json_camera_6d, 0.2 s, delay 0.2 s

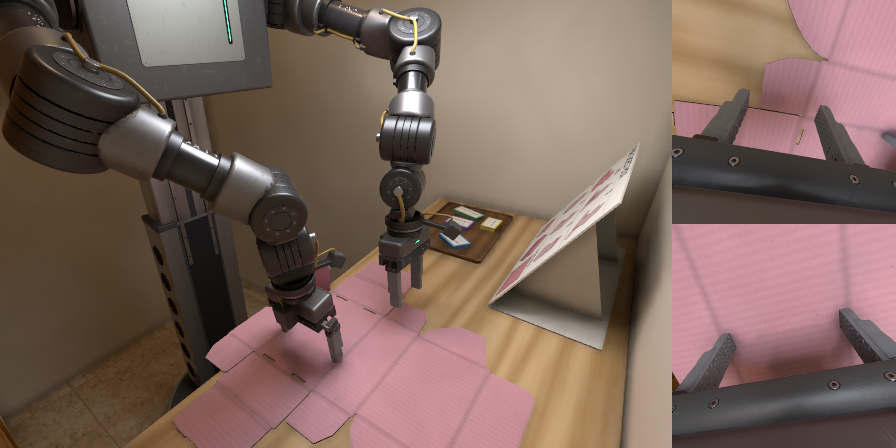R -46 203 654, 14 82 56, 78 26 -57, 110. L 136 129 708, 9 94 32, -63 31 -72, 70. Base. Camera 488, -3 -89 -45
{"right": {"position": [-0.046, 0.203, 0.654], "rotation": [0.613, -0.512, 0.602, 0.778, 0.257, -0.573], "gripper": 0.110}, "left": {"position": [0.136, 0.129, 0.708], "rotation": [0.775, 0.139, -0.617, -0.626, 0.306, -0.717], "gripper": 0.070}, "base": [0.000, 0.000, 0.000]}

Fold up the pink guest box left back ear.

{"right": {"position": [-0.046, 0.215, 0.660], "rotation": [0.612, -0.515, 0.600, 0.778, 0.258, -0.573], "gripper": 0.110}, "left": {"position": [0.137, 0.138, 0.710], "rotation": [0.775, 0.141, -0.616, -0.626, 0.307, -0.717], "gripper": 0.070}, "base": [0.000, 0.000, -0.001]}
